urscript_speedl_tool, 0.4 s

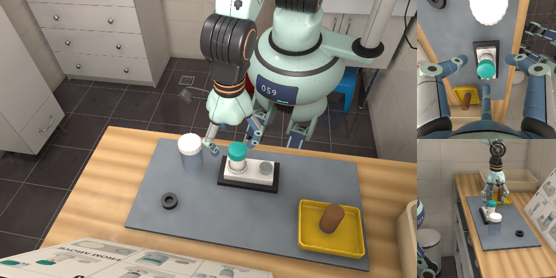R 20 523 442, 0 100 0, 71 0 70, 76, tips 0 -46 146, 40 23 146, -40 23 147. Base. Camera 670, -4 76 65, 100 5 0

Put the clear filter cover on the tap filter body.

speedl(in_tool([0.156, -0.084, -0.004, 0.01, 0.00, 0.40]), a=5)
rq_move(118)
set_thumb([0.000, 0.000, 0.000])
set_index([0.000, 0.000, 0.000])
set_middle([0.000, 0.000, 0.000])
set_base([0.000, 0.000, 0.000])
